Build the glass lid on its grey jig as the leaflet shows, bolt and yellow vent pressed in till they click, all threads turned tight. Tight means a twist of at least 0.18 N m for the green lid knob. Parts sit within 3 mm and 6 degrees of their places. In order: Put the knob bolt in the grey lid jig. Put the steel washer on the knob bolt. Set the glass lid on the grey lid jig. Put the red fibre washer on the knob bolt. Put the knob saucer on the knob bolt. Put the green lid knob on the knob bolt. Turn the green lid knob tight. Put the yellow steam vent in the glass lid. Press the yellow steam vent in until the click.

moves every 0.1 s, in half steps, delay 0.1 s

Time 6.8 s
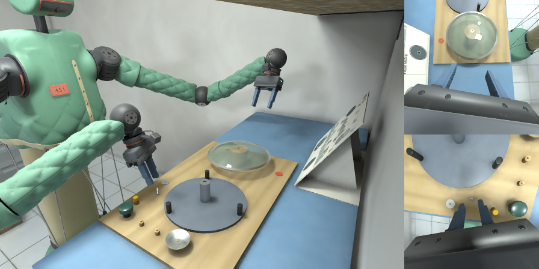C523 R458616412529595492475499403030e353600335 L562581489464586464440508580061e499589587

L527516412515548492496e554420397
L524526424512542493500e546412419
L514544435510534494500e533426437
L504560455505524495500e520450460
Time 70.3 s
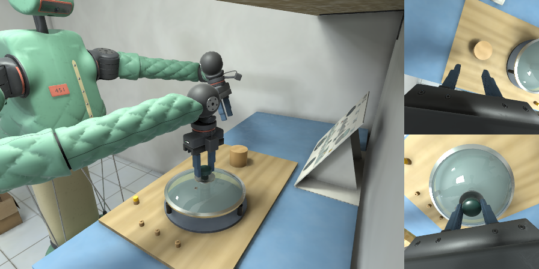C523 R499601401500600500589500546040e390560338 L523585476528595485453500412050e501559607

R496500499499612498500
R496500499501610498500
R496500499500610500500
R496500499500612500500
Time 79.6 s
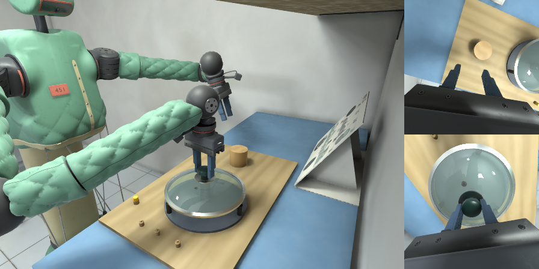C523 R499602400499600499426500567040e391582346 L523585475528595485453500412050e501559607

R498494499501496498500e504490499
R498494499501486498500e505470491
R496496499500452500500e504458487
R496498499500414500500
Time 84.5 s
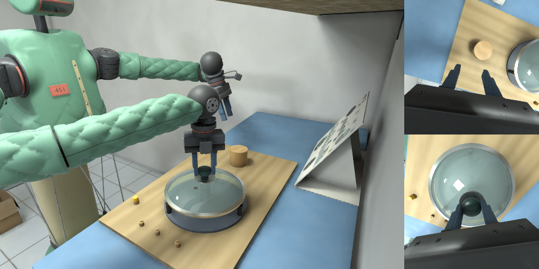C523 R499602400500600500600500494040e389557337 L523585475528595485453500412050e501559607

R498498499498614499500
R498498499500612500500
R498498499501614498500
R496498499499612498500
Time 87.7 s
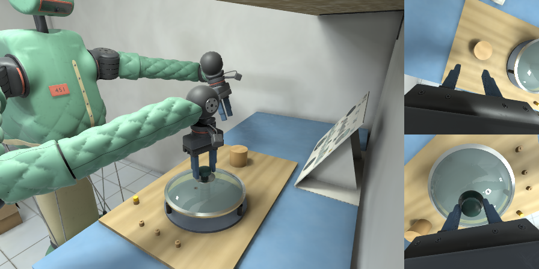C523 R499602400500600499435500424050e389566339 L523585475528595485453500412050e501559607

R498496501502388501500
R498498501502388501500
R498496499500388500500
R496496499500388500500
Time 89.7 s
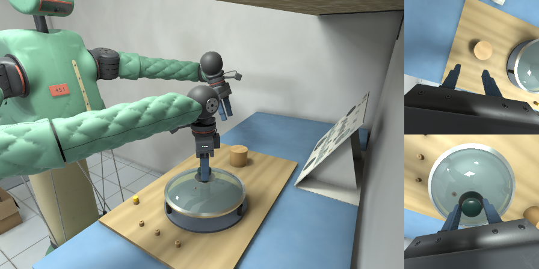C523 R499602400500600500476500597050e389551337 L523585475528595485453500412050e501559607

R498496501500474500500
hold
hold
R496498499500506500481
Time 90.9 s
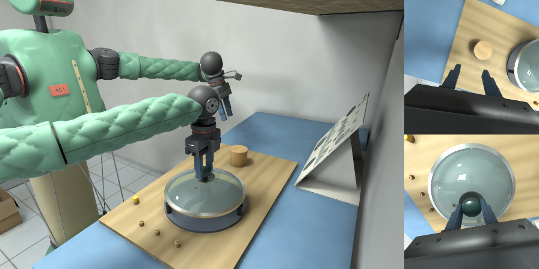C523 R499602401500600500573500568040e390554337 L523585476528595485453500412050e501559607

R496498499498614499500
R496498499498614499500
R496498499500612500500
R496498499500612500500
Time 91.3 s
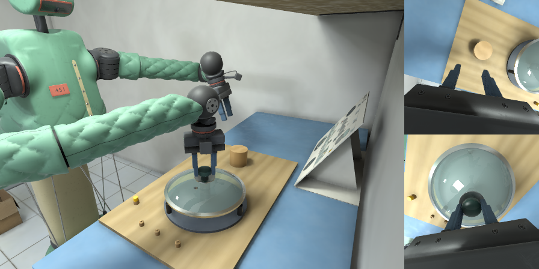C523 R499602401500600500600500492040e389557337 L523585476528595485453500412050e501559607

R496498499500612500500
R496498499500612500500
R496498499500612500500
R496498499500614500500
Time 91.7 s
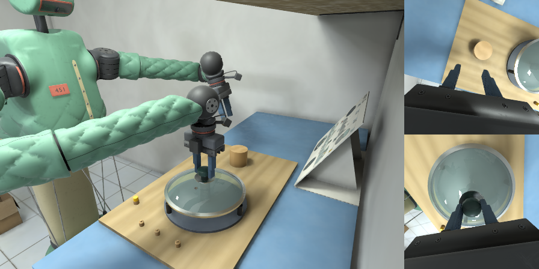C523 R499602401500600500563500423040e389560338 L523585476528595485453500412050e501559607

R496498499500616500500
R496496499500616500500
R496496499500614500500
R496496499500614500500
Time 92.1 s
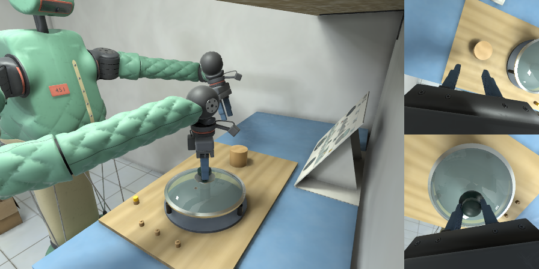C523 R499602400500600500485500401040e389563339 L523585475528595485453500412050e501559607

R496496499500612500500
R496496499500614500500
R496496499500612500500
R496496499500614500500
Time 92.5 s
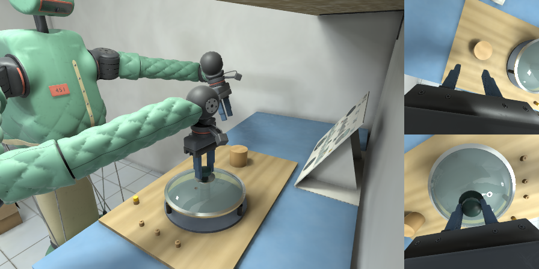C523 R499602400500600500417500445040e389568340 L523585476528595485453500412050e501559607

R496496499500612500500
R498496501500614500500
R498496499500612500500
R498496499500612500500
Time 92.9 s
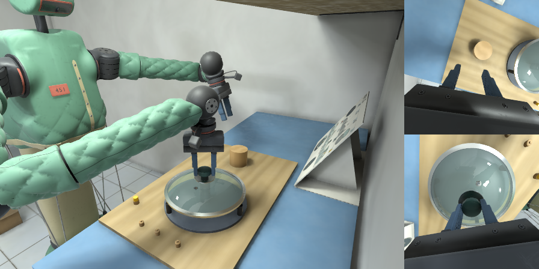C523 R499602400500600500403500523040e390572342 L523585475528595485453500412050e501559607

R496496499500604500500
R496496499498570499500
R496496499500528500500
hold
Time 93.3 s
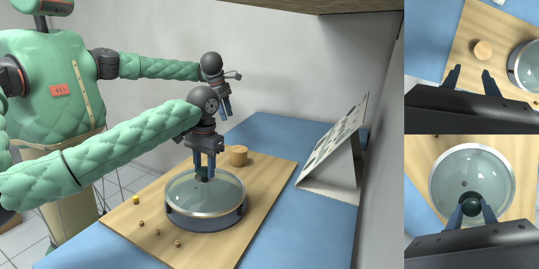C523 R499602400500600500426500567040e390576343 L523585476528595485453500412050e501559607

hold
R498496499498496499510
R498496499500484500500
R498496499500448500500
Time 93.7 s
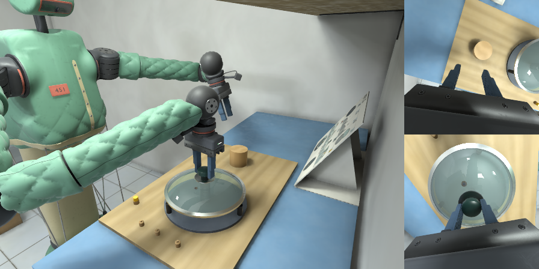C523 R499602400500600500423500564050e390576343 L523585475528595485453500412050e501559607

R496498499500410500500
R498496501500390500500
R498496501500388500500
R498496499500386500500
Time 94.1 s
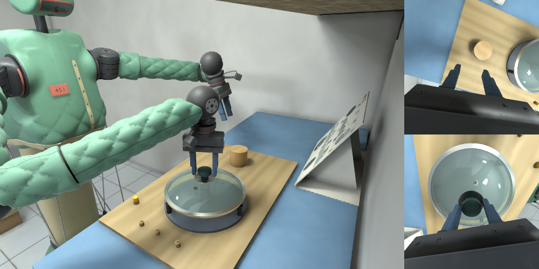C523 R499602401500600500400500497050e390571341 L523585475528595485453500412050e501559607

R496496499500386500500
R496496499500386500500
R496498499500388500500
R498496499500386500500
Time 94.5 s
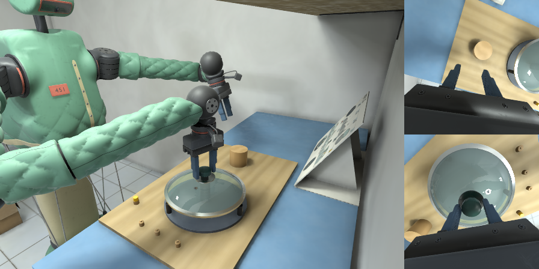C523 R499602400500600499434499424050e390566340 L523585475528595485453500412050e501559607

R498498501500388500500
R498498501500386500500
R498496499502386501500
R496496499502388501500
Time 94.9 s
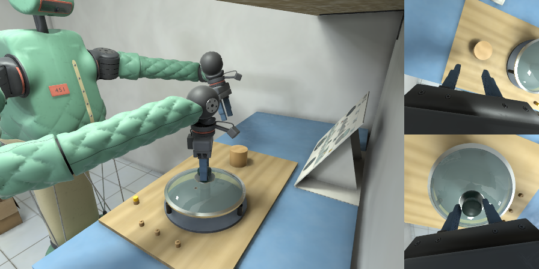C523 R499602401500600499511499401050e390561339 L523585475528595485453500412050e501559607

R496496499500388500500
R496496499500388500500
R498496499500388500500
R498498499500386500500
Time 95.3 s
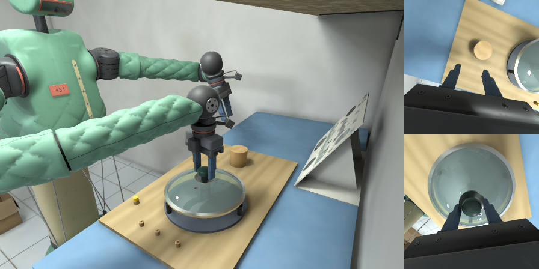C523 R499602400500600499580500440050e390558338 L523585475528595485453500412050e501559607

R496498499500386500500
R496496499502388501500
R498496499502388501500
R498498499500386500500
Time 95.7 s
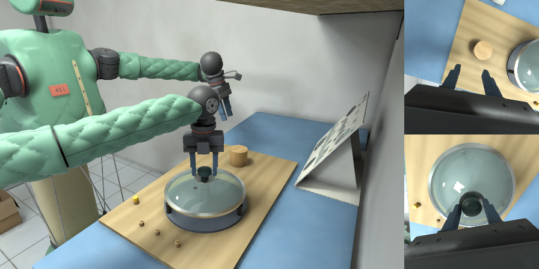C523 R499602400500600500598500519050e389555337 L523585475528595485453500412050e501559607

R498498501500388500500
R496496501500390500500
R498496499500388500500
R498496499500386500500
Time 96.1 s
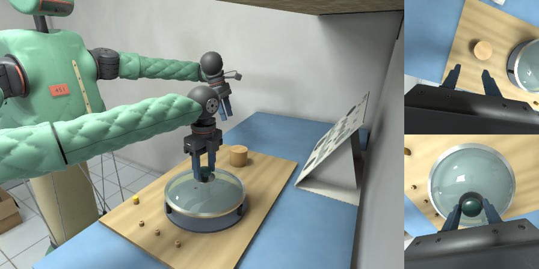C523 R499602401500600499553500585050e389553337 L523585475528595485453500412050e501559607

R498496499500388500500
R496496499500386500500
R496498499500392500500
R496498499500432500500
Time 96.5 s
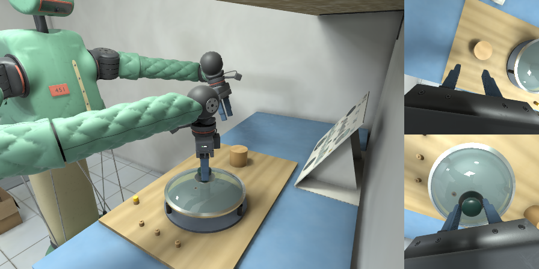C523 R499602400500600500476500597050e389550337 L523585475528595485453500412050e501559607

R498496499500474500500
hold
hold
R496498501500504500481
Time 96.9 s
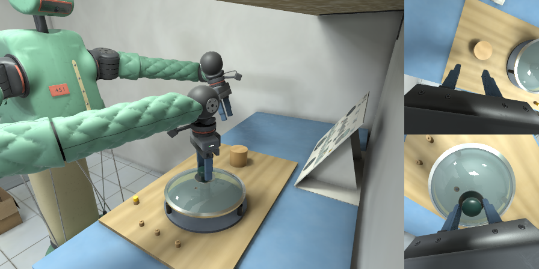C523 R499602400500600500465500594050e389550337 L523585475528595485453500412050e501559607

R496498501500516500500
R498498499500552500500
R498498499500586500500
R498498499500606500500
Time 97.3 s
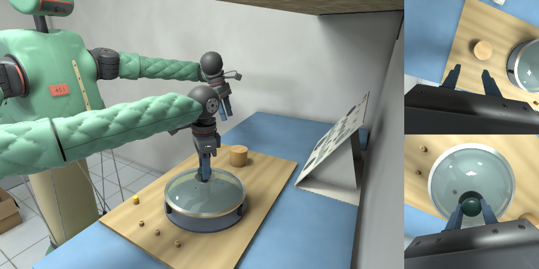C523 R499602401500600500499500600040e390551337 L523585475528595485453500412050e501559607

R498498499500610500500
R496498499498610499500
R496498499499608498500
R496498499500610500500
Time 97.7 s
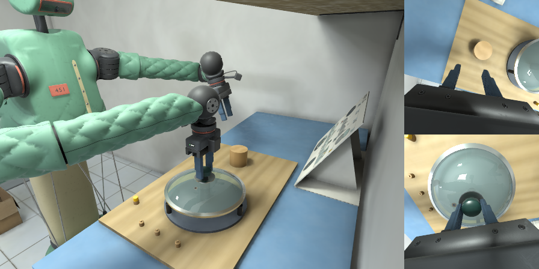C523 R499602401500600500571500570040e389553337 L523585476528595485453500412050e501559607

R498498499500608500500
R498498499500608500500
R498498499500608500500
R496498499500610500500
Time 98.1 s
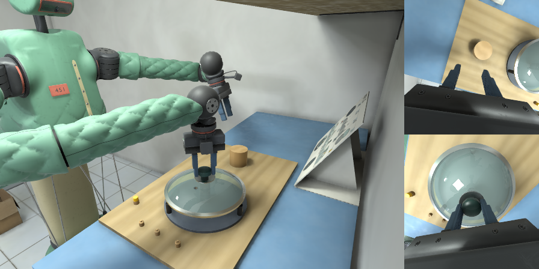C523 R499602401500600500600500499040e390556337 L523585475528595485453500412050e501559607

R496498499498612499500
R496498499500610500500
R496498499500610500500
R496498499500608500500
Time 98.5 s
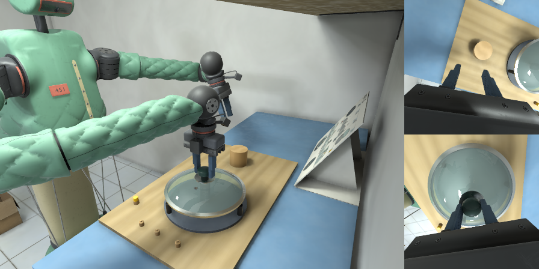C523 R499602401500600500569500428040e389559338 L523585476528595485453500412050e501559607

R496498499500612500500
R496498499500612500500
R496498499500604500500
R496498499498570499500
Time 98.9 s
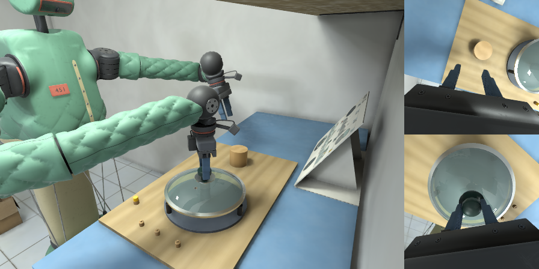C523 R499602401500600500499500400040e389562339 L523585476528595485453500412050e501559607

hold
hold
R498498499500504500500
hold
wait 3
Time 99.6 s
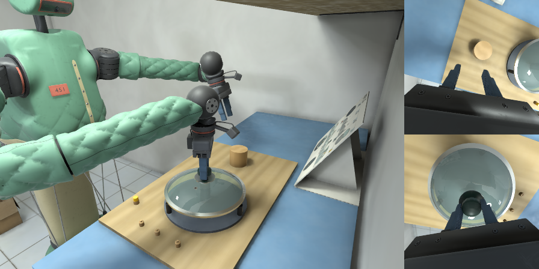C523 R499602401500600500488500401040e390563339 L523585475528595485453500412050e501559607

R496498499500504500514
hold
hold
hold
hold
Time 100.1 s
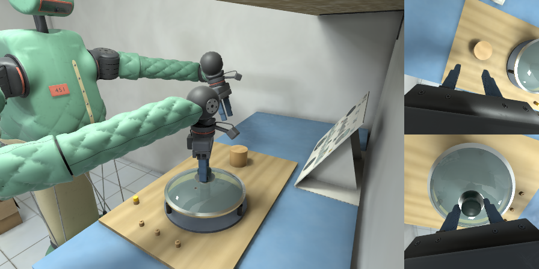C523 R499602400500600500486500401054e389563339 L523585475528595485453500412050e501559607

hold
hold
R498486499
R496472501
R481462501501496498500
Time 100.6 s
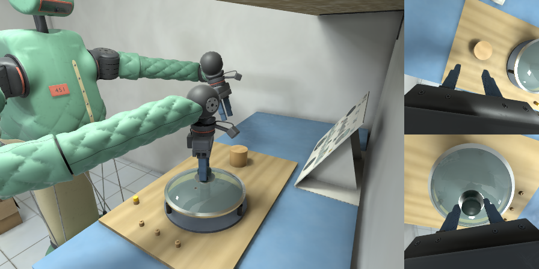C523 R499600400500600500486500401054e390562339 L523585475528595485453500412050e501559607

R459462499500490494494
R426474496501484488500
R397490496502478484490
R383502494502474484500
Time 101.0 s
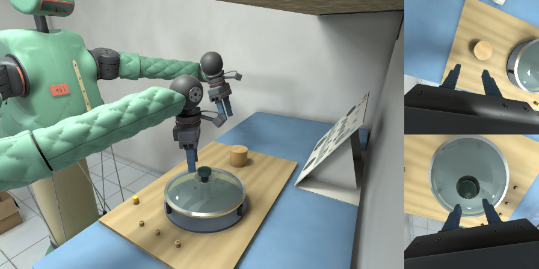C523 R485595400507600500497501400044e377561331 L523585475528595485453500412050e501559607

R383502496502472484495
R382502498502472484500
R384504498502474484496
R386508499502474484500
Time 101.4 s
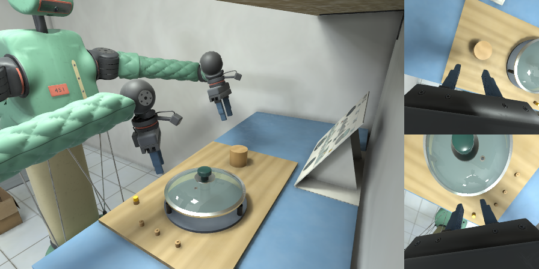C523 R461596400519598504516501401035e353564322 L523585476528595485453500412050e501559607

R388518499502474486500
R411536500503478488497
R444556501502484492500
R472570503501490496500e460528501
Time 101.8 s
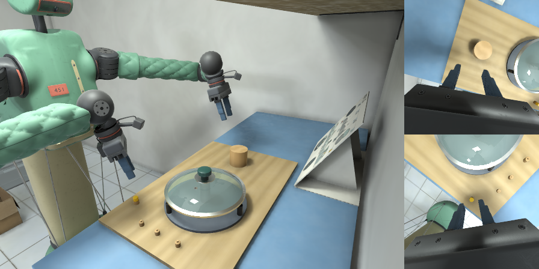C523 R443603400527596509532500405032e330567318 L523585476528595485453500412050e501559607

R495570505501496498500e486528504
R503554505
R503536505
R501514502
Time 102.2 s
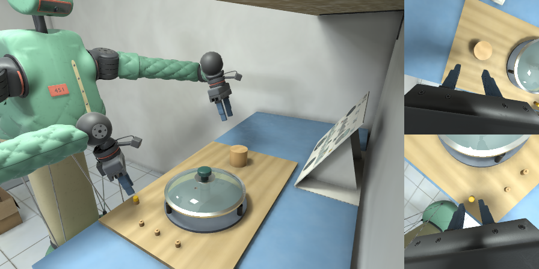C523 R443615400528596510534500406032e328572319 L523585475528595485453500412050e501559607

hold
hold
hold
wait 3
R499504502
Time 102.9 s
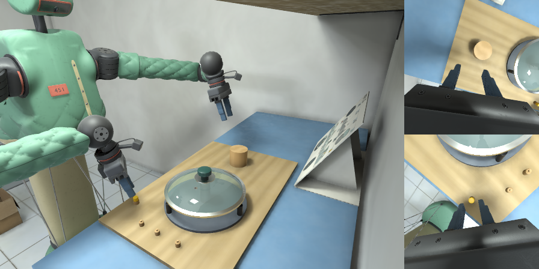C523 R443616400528596510533500406032e328572319 L523585475528595485453500412050e501559607

R501514502
R505524504
R508528502
R506522502
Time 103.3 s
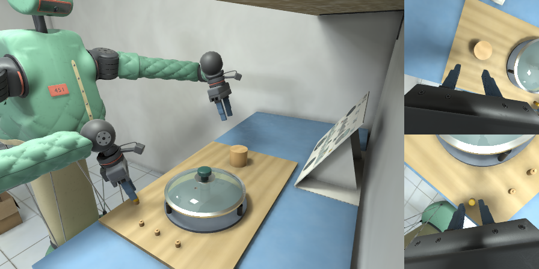C523 R445621401528596510534500406032e329575320 L523585475528595485453500412050e501559607

R501514502
R499506502
hold
hold
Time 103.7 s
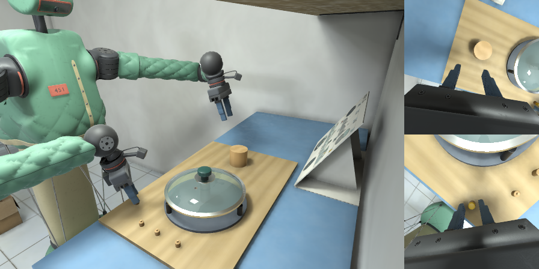C523 R445623401528596510533500406032e329576320 L523585475528595485453500412050e501559607

R498498499500500500468
hold
hold
hold
hold
